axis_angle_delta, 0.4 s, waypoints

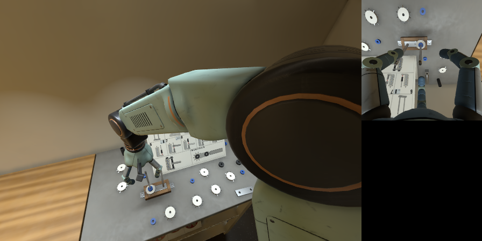R 367 231 1054, 0 1 -100, 51 86 0, 84, tips 0 -51 147, 43 24 146, -43 24 146. Base. Camera 55 183 1534, 74 -24 -63, -30 -95 0

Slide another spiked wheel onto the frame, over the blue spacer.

position: -6.8 -0.4 -4.1; rotation: -0.02 -0.01 1.00 18.1; gripper: 8.6; thumb: 0.0 0.0 -0.1; index: 0.1 0.1 0.0; middle: -0.1 0.1 0.0
base: 0.0 0.0 0.0
